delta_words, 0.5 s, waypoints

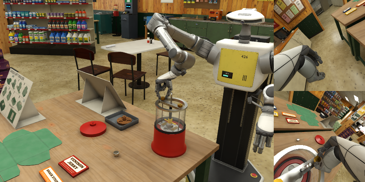R 139 499 1166, 1 100 -1, -97 1 23, 9, tips 16 32 134, 17 67 135, 7 48 69, -11 45 61. L 513 590 833, 0 100 0, 50 0 87, 30, tips 15 -27 134, 25 -73 135, 7 -74 135, -11 -44 71. Base. Camera 794, 0 37 93, 100 0 0

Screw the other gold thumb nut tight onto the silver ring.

R right 1 up 1 cw 63 close 9t501517495i502484495m500500499r500500499 L right 0 open 1t500501499i501501500m500500500r500500500 B500500500
